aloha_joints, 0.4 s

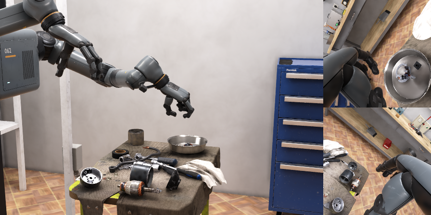R joints 31 89 -5 127 79 -83 47, 525 -303 336, 0 0 -100, 100 0 0, 96, tips 17 -13 122, 29 106 124, 6 107 125, -18 107 121. L joints 53 36 -50 88 22 -82 45, 702 152 126, 6 30 -95, -100 4 -5, 15, tips 17 -25 107, 26 -68 109, 6 -44 75, -13 -40 66. Torso joints 543. Camera 1057 -1319 477, -27 94 -21, 96 28 0
[0.919, 0.620, -0.871, 1.528, 0.380, -1.428, 0.778, 0.15, 0.017, -0.025, 0.107, 0.026, -0.068, 0.109, 0.006, -0.044, 0.075, -0.013, -0.040, 0.066, 0.549, 1.545, -0.095, 2.218, 1.375, -1.456, 0.813, 1.00, 0.017, -0.013, 0.122, 0.029, 0.106, 0.124, 0.006, 0.107, 0.125, -0.018, 0.107, 0.121, 0.543]

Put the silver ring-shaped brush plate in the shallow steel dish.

done
